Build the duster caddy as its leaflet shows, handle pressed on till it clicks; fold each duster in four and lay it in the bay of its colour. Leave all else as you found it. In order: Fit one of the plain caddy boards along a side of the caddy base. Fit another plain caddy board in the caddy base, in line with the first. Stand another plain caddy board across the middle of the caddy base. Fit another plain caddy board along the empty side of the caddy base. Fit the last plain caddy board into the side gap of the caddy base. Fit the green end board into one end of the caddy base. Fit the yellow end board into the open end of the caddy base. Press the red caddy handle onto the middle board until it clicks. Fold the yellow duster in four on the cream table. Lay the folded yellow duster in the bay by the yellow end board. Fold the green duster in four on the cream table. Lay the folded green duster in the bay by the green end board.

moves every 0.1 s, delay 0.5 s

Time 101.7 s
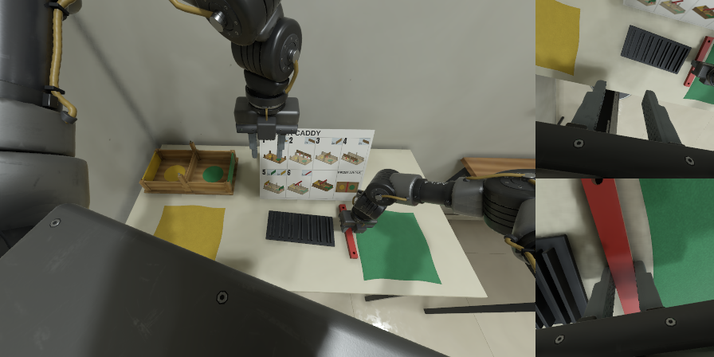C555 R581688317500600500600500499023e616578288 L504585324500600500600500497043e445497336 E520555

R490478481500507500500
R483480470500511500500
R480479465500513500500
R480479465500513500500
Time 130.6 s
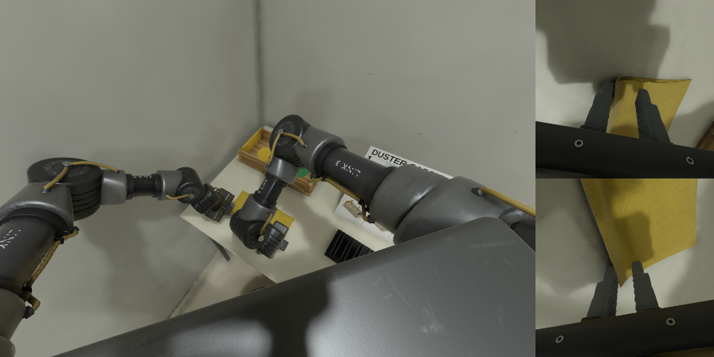C555 R514685308519594528552466578026e521582331 L466686340518594529550466580028e406583300 E484555

R495480496499503500500 L498490497
R496487502498508500503 L497490496
R497495508496513500500 L498490496500501500500
R498499513495516500504 L500490497500502501500
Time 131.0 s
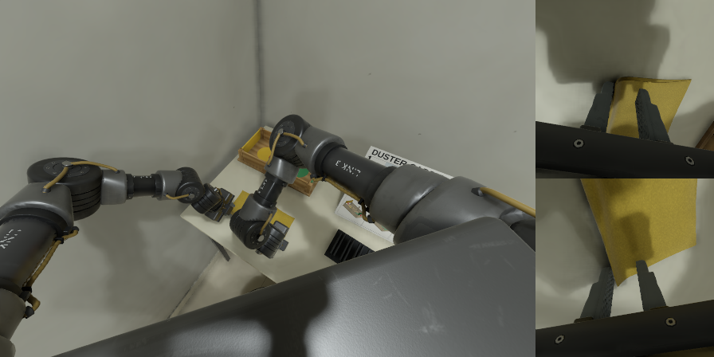C555 R514685308519594529552466578028e521582331 L466686340518594529550466580028e406583301 E484555

R499501514495517500500 L501492497500503501500
R499502514495518501500 L502493497499504501500
R498502513495518501500 L502495496499506502500
R496501513495517502504 L504497496499508502503
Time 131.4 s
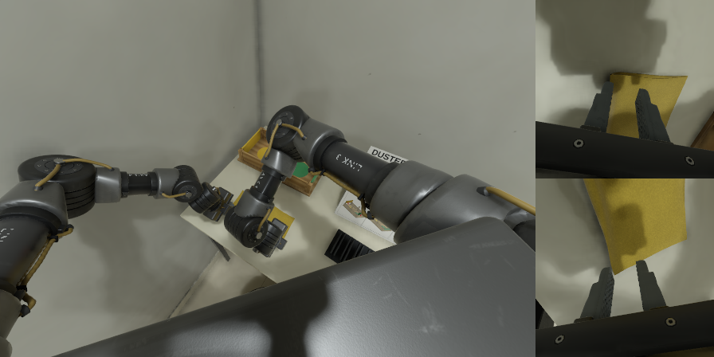C555 R512678308521595525558467575031e522576334 L465681338518594529550466579028e404580301 E484555

R497502514496517502500 L506500496499510503500
R497502514496518502500 L507501497500511503504
R497502514495518502500 L507501497500511503500
R497501514496518503503 L507501496499511503500e511493506
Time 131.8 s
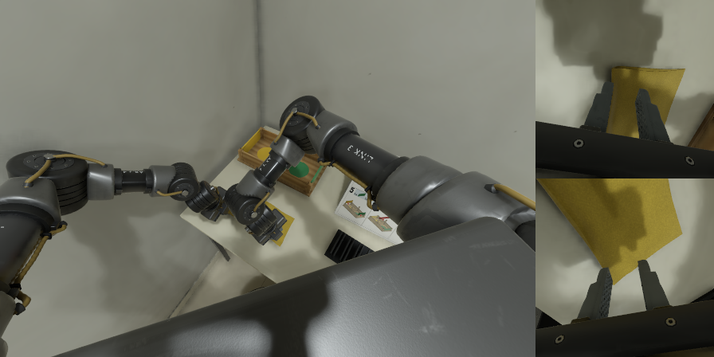C555 R512678313525596512576473560032e530575337 L465678337518594528555467577028e403577301 E484555

R496501513496518503500 L507501496499512503500
R496501513496518503500 L507501496500512504500
R496502514497518503500 L507501495500513504503
R496502514497517504503 L507501496500513504500
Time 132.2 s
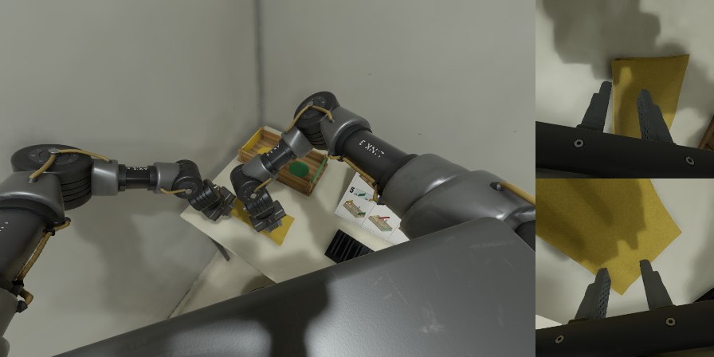C555 R510679318524597500588478542036e536575340 L467678335518595525565470569032e406576303 E484555

R495501514497517504500e515500503 L508501496501513503500
R495501515497518504500 L508501496501513503500
R495501515498518504500 L508501496501513504500
R496501515498518504504 L508501496501513504503
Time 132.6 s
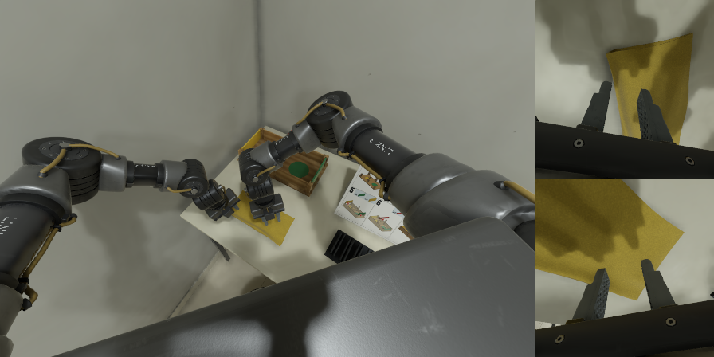C555 R508680325518598487598484515039e545576342 L471679333517596520580474555035e412573306 E484555

R496501515498518505500 L508501496501513504500e511499503
R495502515498518505500 L508501496501514504500e508504501
R495502515499518505500 L508501496501514504500e509504501
R495501515499518504500 L508501496502514504503
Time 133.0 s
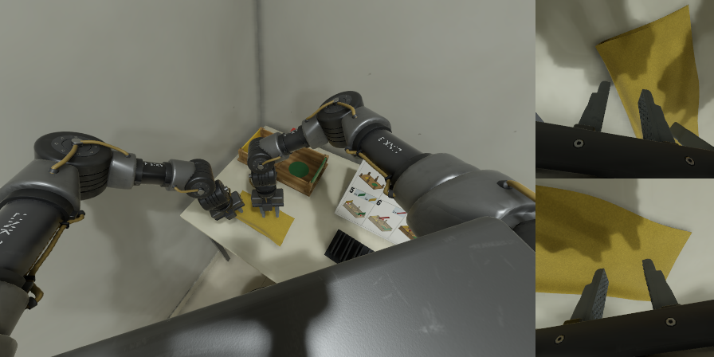C555 R506680332508598479599490489042e551577343 L474679332516597518590478538035e417572307 E484555

R496500512499515504500 L509501496503515504500
R497500509500510503503 L509501496503515503500
R498500505500505502500 L509501496502515503500e508502501
L509501496502515503503e505507499
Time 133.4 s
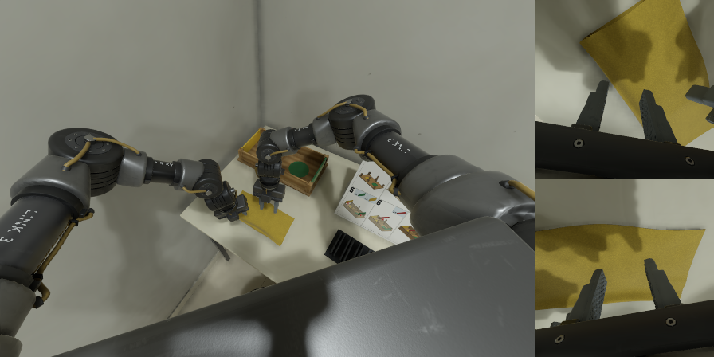C555 R505681337497597476594495466046e556579343 L477679330514598517596483521038e420572308 E484555

R499500500 L509501496503515503500
L509501496504515503500
L510501496504515503500e507504500
L510501496504515503503e504507499
